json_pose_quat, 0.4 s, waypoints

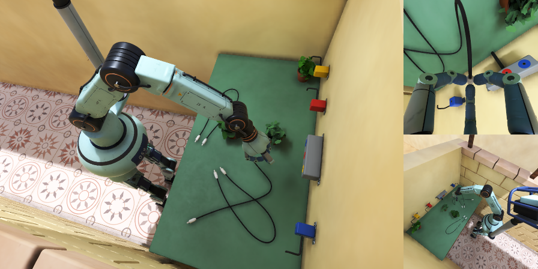R 664 24 188, 46 -9 -89, 85 35 40, 12, tips 0 -16 132, 13 7 132, -11 5 131. Base. Camera 651 -341 1043, -26 42 -87, 95 28 -15
{"arm": {"position": [0.664, 0.024, 0.188], "rotation": [0.218, 0.561, 0.793, 0.099], "gripper": 0.012, "thumb": [0.000, -0.016, 0.132], "index": [0.013, 0.007, 0.132], "middle": [-0.011, 0.005, 0.131]}, "base": [0.000, 0.000, 0.000]}

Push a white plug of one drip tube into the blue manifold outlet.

{"arm": {"position": [0.713, 0.077, 0.150], "rotation": [0.277, 0.353, 0.887, 0.110], "gripper": 0.000, "thumb": [0.000, -0.012, 0.129], "index": [0.007, 0.001, 0.127], "middle": [-0.011, 0.005, 0.132]}}
